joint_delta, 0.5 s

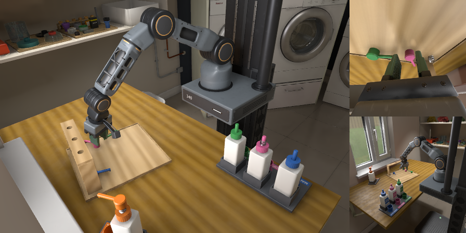R joints 7 55 80 -20 39 -104, 613 -109 56, 9 -23 -97, 93 37 0, 36. Torso joints 535. Base. Camera 849 693 647, -51 -66 -55, -77 64 -5

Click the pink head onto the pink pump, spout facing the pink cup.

R508526469494501493500 B500500500
